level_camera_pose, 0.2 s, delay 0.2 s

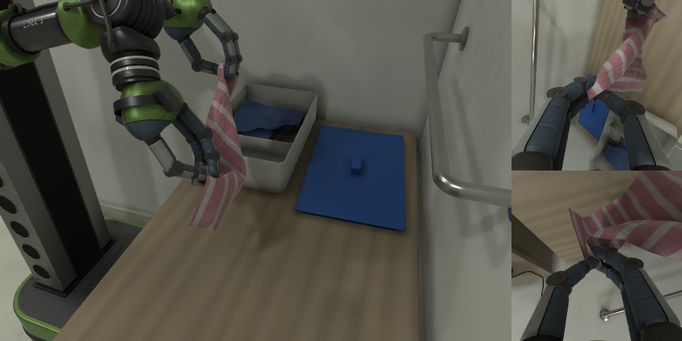R -78 319 445, 53 85 -5, 39 -19 90, 0, tips 0 -4 145, 12 3 148, -12 3 148. L -49 232 606, 59 71 -39, -75 66 8, 0, tips 0 0 144, 12 -5 147, -12 -3 146. Base. Camera 574, 0 58 81, 100 1 0
R480580361553585495539481590000t500500500i500500500m500500500 L488558402559571461425566508000t500500500i500500500m500500500 B500500500

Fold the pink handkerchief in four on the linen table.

R480588365559580501555458572000t500533476i500470481m500471481 Lt500470477i500528483m500525485
